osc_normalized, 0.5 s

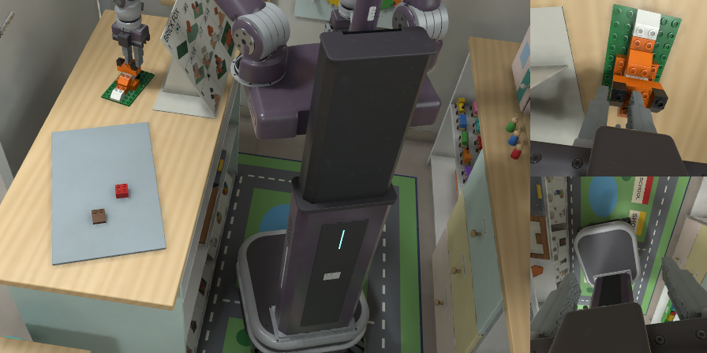R 329 -119 958, 0 0 -100, 0 -100 0, 94. L 439 483 882, 0 0 -100, 52 85 0, 24. Base. Camera -1070 444 2065, 64 -17 -75, -18 -98 6

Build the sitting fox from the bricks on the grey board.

[0.000, 0.000, 0.000, 0.000, 0.000, 0.000, -1.00, 0.256, -0.078, 0.424, 0.004, 0.010, -0.001, -0.62, 0.000, 0.000, 0.000]
